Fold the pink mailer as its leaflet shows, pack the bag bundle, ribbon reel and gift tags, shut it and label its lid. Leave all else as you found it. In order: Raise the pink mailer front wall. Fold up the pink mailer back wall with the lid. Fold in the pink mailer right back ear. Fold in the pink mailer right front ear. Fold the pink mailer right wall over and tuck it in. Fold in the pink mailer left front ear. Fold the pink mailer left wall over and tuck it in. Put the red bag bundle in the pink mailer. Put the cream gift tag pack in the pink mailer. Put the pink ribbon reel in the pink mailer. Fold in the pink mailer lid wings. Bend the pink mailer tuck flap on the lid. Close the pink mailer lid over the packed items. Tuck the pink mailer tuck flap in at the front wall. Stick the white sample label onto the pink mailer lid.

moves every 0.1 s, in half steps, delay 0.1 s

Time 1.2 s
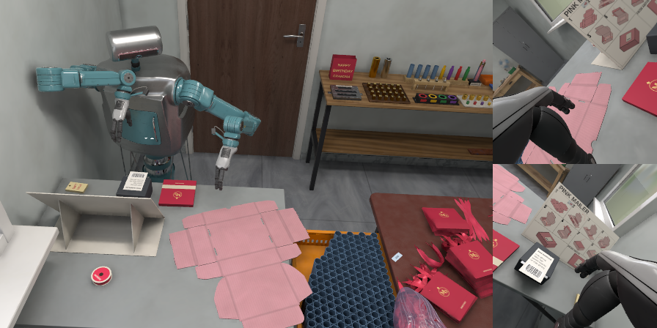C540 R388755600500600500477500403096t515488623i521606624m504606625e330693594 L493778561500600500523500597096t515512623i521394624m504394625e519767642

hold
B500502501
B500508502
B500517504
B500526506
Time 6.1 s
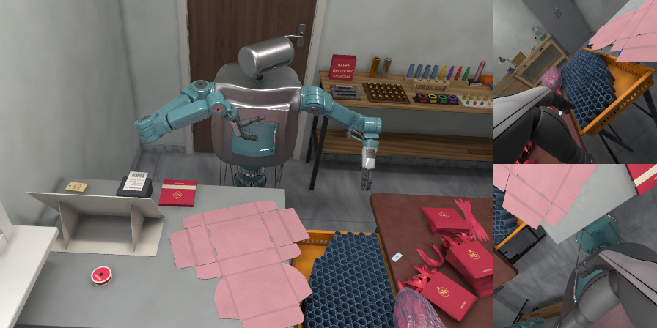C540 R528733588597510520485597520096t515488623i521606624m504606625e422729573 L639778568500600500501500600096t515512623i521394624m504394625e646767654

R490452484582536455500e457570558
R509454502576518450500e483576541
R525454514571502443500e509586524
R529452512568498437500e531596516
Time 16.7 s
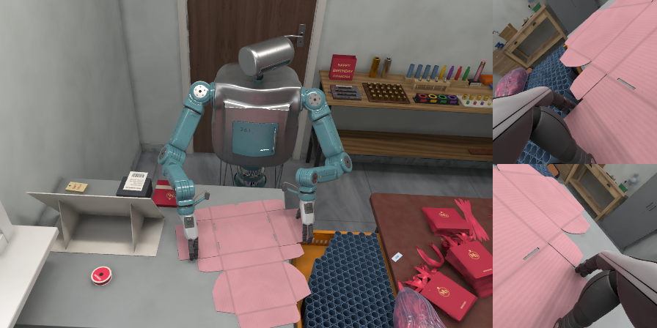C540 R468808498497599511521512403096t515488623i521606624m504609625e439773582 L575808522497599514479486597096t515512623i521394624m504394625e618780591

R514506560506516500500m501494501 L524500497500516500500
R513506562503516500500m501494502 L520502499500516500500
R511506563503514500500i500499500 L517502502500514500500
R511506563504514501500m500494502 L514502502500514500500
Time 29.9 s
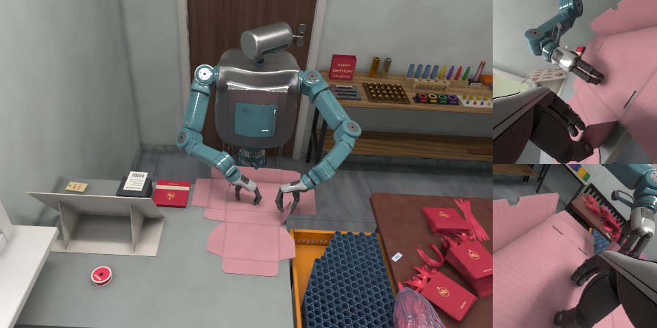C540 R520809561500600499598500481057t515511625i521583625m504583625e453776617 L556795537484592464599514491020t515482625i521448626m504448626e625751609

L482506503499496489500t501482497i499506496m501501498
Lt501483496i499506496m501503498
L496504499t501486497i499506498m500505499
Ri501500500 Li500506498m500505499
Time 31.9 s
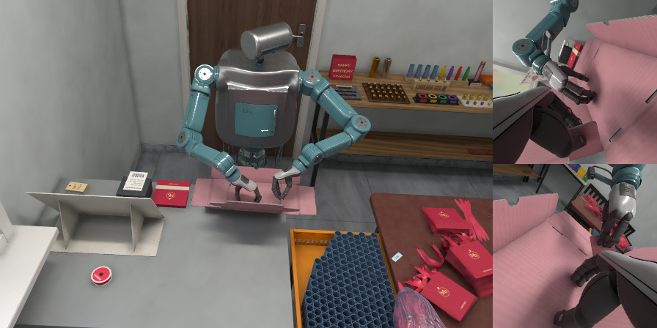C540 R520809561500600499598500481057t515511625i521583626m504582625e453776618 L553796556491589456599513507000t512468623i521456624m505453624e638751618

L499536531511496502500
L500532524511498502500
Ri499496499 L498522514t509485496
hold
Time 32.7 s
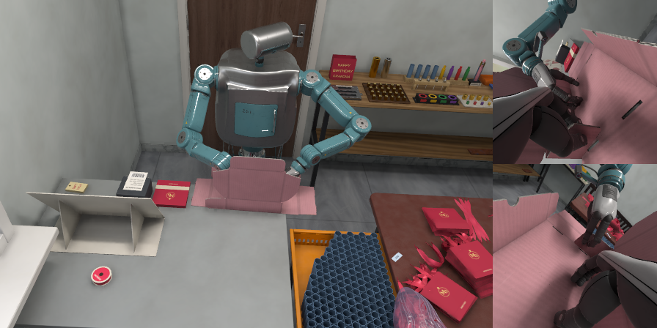C540 R520809561499600499598500481056t515511625i520581625m505583625e454776617 L553802562491592461598514511000t514468624i521456624m505453624e639753621

R495528503t503499500i501506501m499506501 L497508500514502499500t509486496
R495526503i501507501m499507501 L498514499527506497500
Rt502497500i501507500 L500520497538510496500t509487496
R497522503t502496500i501508500 L500524497544512496500
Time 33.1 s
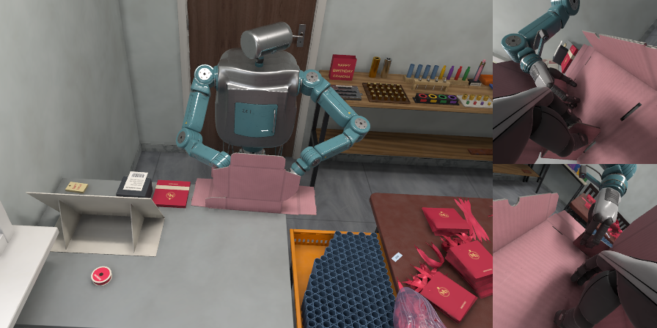C540 R519809561500600499598499481057t516512624i521582625m504586625e453776618 L553804562492596473599511510000t515468624i521456624m505454624e638752619

R497520503t502495500i501508500m500504500 L500526494541510496500i498508496m499503499
R496512505t502494501i501505500 L500532494538510496500t506487496
R488488508t502493501i500503500 L500536494537510498500
R472468510503504500500i500501500m501503501 L501538496534508498500
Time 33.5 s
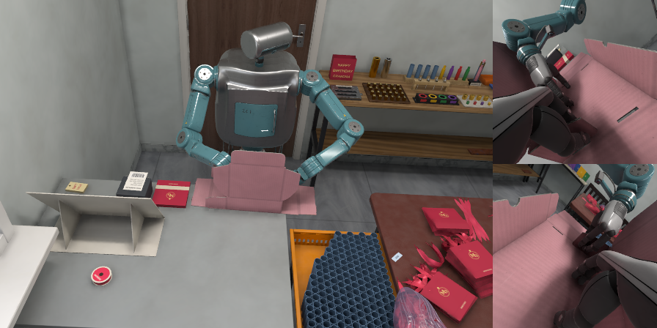C540 R519809561500600499598500480063t516510624i522590625m503588625e453776618 L552806562493600498600507505000t519469624i521456623m504455624e629752612

R437466509500510497500t499499500i499497500m501499501 L501536498528506498500t501487496i499506497m501500500
R403484511498514496500m500497500 L503532500523506498500
R387496510498516496500t498502499i500497500 L502530501514504499500t496487496m500502499
R386498509500516497500m500498499
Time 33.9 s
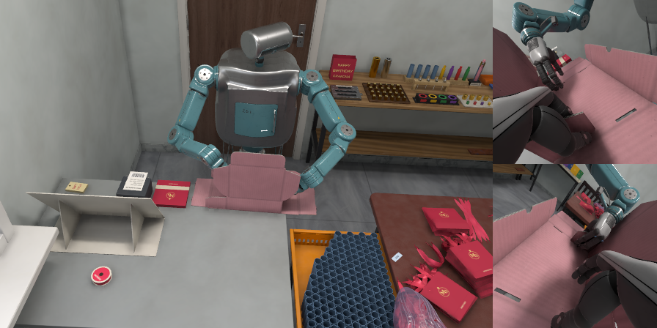C540 R504803564502600498596498473068t516505625i521588625m504589626e443776622 L552809561494598519600506501000t521469624i520456623m505456623e620753607

R387498508501516496500i500499500m500499500
R387498508501516496500
R387500508500516497500
R394500500501518498500
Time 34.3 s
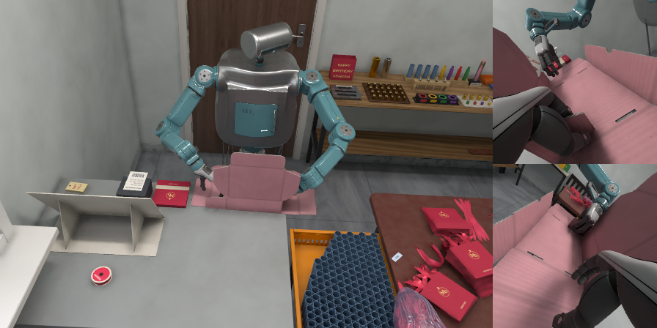C540 R483802566504600498593495463065t515507624i521587625m504587625e427776633 L552809562494598520600506501000t520469624i520456623m504456623e619753606

R410504469503522503500
R433506436505524507500
R462508422505522510500
R485508429505518510500
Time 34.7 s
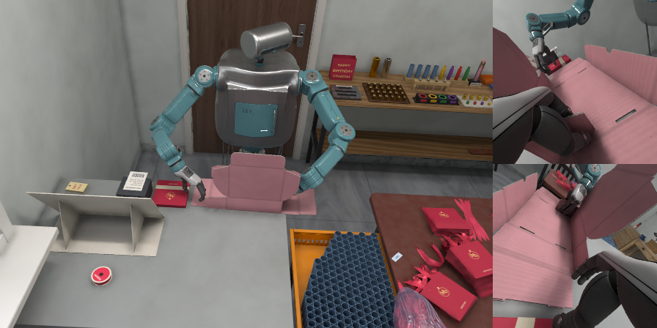C540 R462803558502600499585498448065t515507624i521587625m504587625e420772636 L552809562494598520600506501000t520469624i520456623m504456623e619753606

R497506458
R502504483502504504500
hold
R500502497500500500500
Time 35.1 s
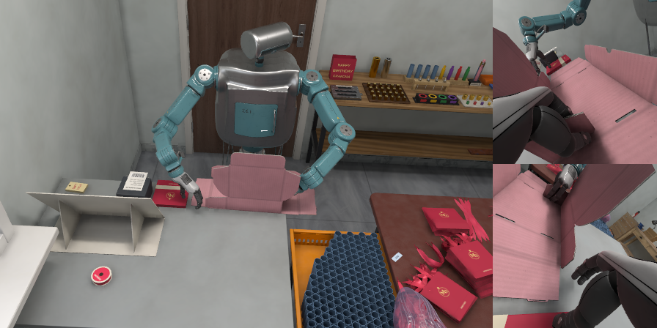C540 R461803551498600501582502442065t515507624i521587625m504587625e424770629 L552809562494598520600506501000t520469624i520456623m504456623e619753606

R500502497
hold
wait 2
R501502496
R502504494
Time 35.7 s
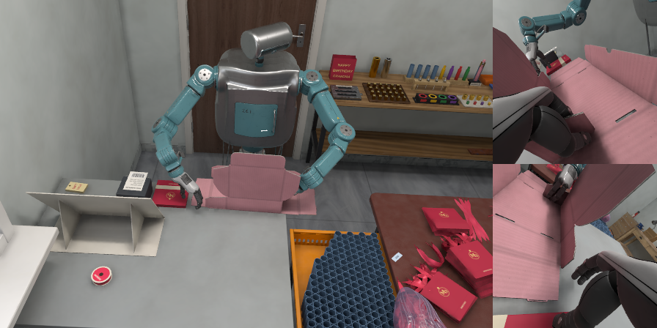C540 R461803551499600501582502442065t515507624i521587625m504587625e424770629 L552809562494598520600506501000t520469624i520456623m504456623e619753606

hold
R501502496
hold
hold
R524504494498500496500
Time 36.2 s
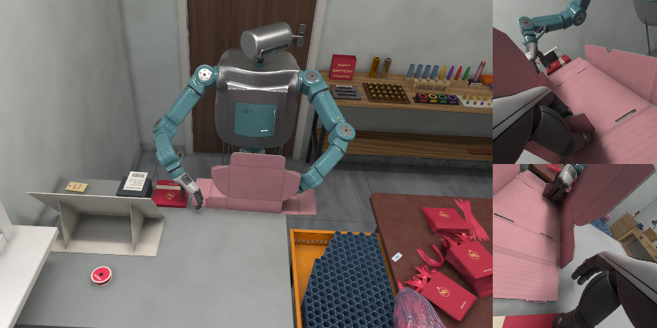C540 R462803550499600501582502442065t515507624i521587625m504587625e425770628 L552809562494598520600506501000t520469624i520456623m504456623e619753606

R546506495494500492500
R559508509492500491500
R554508529494500492500
R542508552497498495500
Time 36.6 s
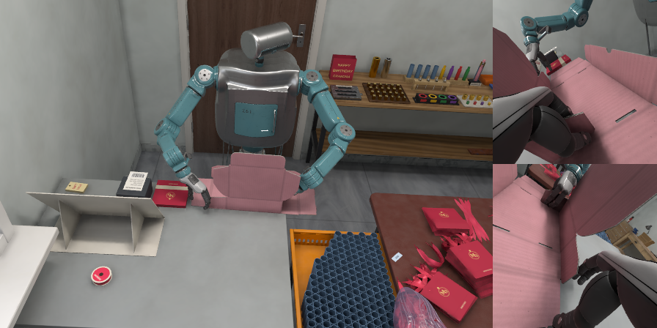C540 R470804551503600497582496442065t515507624i521587625m504587625e427773629 L552809562494598520600506501000t520469624i520456623m504456623e619753606

R527506566500494497500
R531506567501486498500
R547506559500478500500
R564504542496476502500
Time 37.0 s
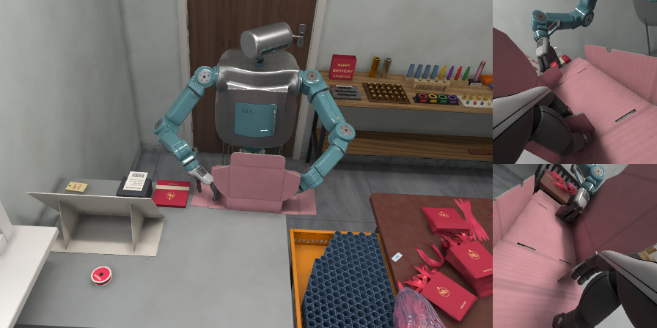C540 R479805565506600496585493448065t515507624i521587625m504587625e424777638 L552809562494598520600506501000t520469624i520456623m504456623e619753606

R574504525492476501500
R575504505487480502500
R572504491485486502500
R555502482486492501500
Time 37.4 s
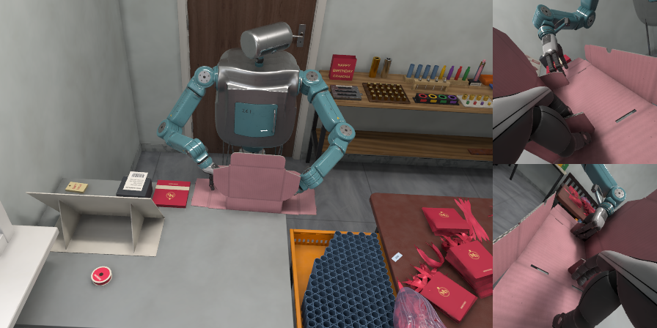C540 R494805570505599489592491462065t515507624i521587625m504586626e428780638 L552809562494598520600506501000t520469624i520456623m504456623e619753606

R534502482490498499500
R500502494500500500500
R467502508508502499500e484498512
R437500511515508498500e469492521
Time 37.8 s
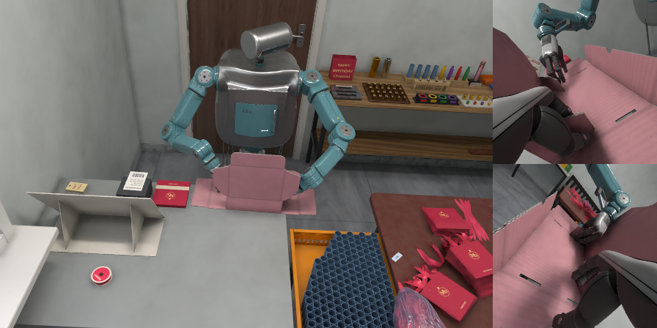C540 R498805568505599485593489465065t515507624i521587625m504587626e432781635 L552809562494598520600506501000t520469624i520456623m504456623e619753606

R418500508520514496500e461486524
R409496510514510493500m500501499
R407494515505502488500
R418492518498496487500m500499500
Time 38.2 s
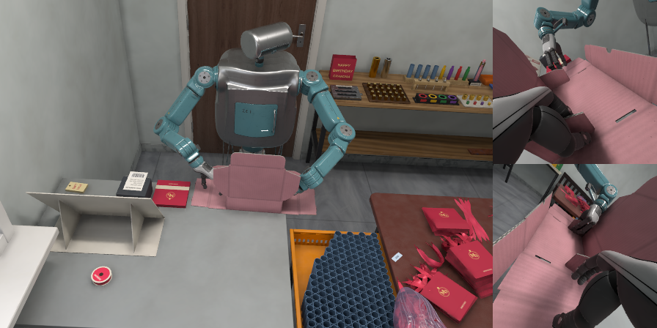C540 R481804572509599494590489458065t515507624i521587625m504587625e424779641 L552809562494598520600506501000t520469624i520456623m504456623e619753606

R435494517496494489500m500500501
R462496510
hold
R500504497502498501500
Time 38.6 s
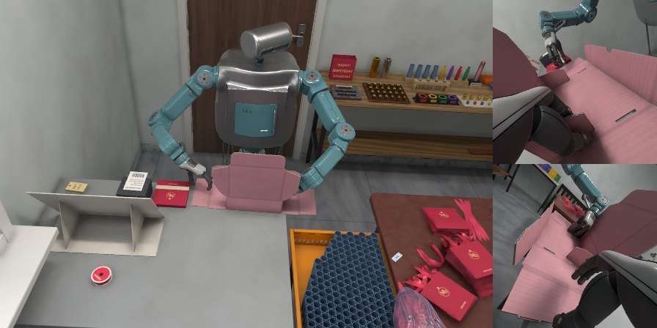C540 R469803575516598493590482461065t515507624i521587625m504587626e416775649 L552809562494598520600506501000t520469624i520456623m504456623e619753606

hold
hold
R501476498
R507450495
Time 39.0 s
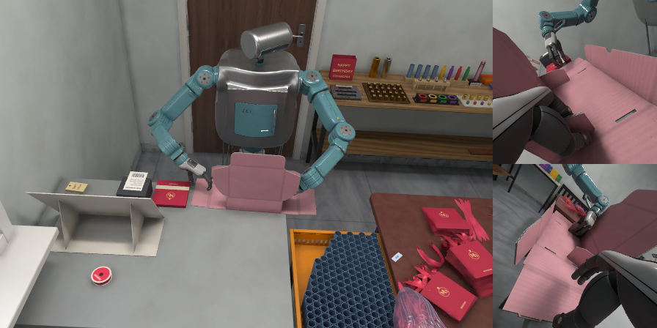C540 R470803575515599493591483461065t515507624i521587625m504587626e416775649 L552809562494598520600506501000t520469624i520456623m504456623e619753606

R533442486497494503500
R562452477493488508500
R584470470491486511500
R591486468491484511500
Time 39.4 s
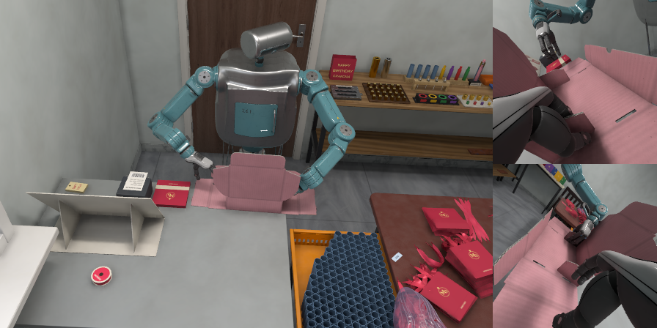C540 R478791572512599490593485467065t515507624i521587625m504587626e417773642 L552809562494598520600506501000t520469624i520456623m504456623e619753606

R587504470491484511500
R576518474492486509500
R546538484495492506500
R515554492
